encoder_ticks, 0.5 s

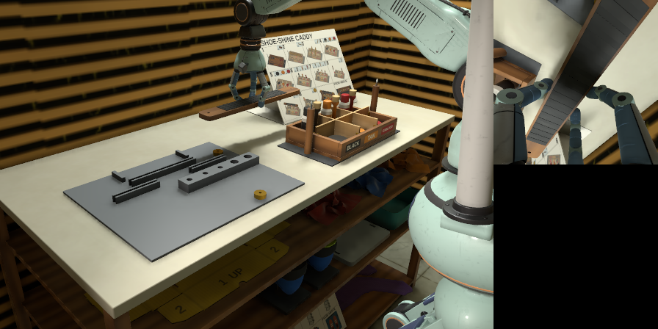R joints 0 46 62 0 63 -2, 628 -5 133, 1 0 -100, 100 3 1, 50, tips 0 -47 147, 19 14 146, -26 14 145. Torso joints 271. Base. Camera -284 920 527, 64 -64 -43, -70 -71 2
2052,2573,2755,2045,2764,2029,50,0,-47,147,19,14,146,-26,14,145,271,0,0,2048

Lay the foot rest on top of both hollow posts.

2157,2436,2965,2062,2697,1916,35,0,-32,144,17,1,143,-27,8,144,271,0,0,2048
